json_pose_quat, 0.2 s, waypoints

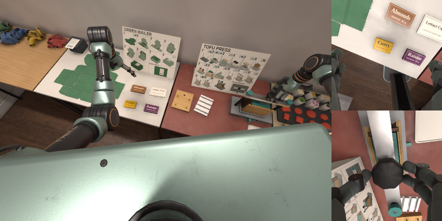R 397 -640 225, 0 0 -100, -87 49 0, 47, tips 0 -33 145, 12 32 146, -12 31 147. L 590 192 266, 0 0 -100, 0 -100 0, 126, tips 0 75 145, 12 -74 147, -12 -74 147. Base. Camera 113 -9 832, 39 -4 -92, -11 -99 0
{"right": {"position": [0.397, -0.640, 0.225], "rotation": [0.002, -0.507, 0.862, 0.002], "gripper": 0.047, "thumb": [0.000, -0.033, 0.145], "index": [0.012, 0.032, 0.146], "middle": [-0.012, 0.031, 0.147]}, "left": {"position": [0.590, 0.192, 0.266], "rotation": [0.000, -1.000, 0.000, 0.001], "gripper": 0.126, "thumb": [0.000, 0.075, 0.145], "index": [0.012, -0.074, 0.147], "middle": [-0.012, -0.074, 0.147]}, "base": [0.000, 0.000, 0.000]}

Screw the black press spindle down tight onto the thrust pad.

{"right": {"rotation": [0.002, -0.442, 0.897, 0.002], "gripper": 0.039, "thumb": [0.000, -0.028, 0.145], "index": [0.012, 0.028, 0.146], "middle": [-0.012, 0.026, 0.147]}, "left": {"position": [0.590, 0.193, 0.265]}}
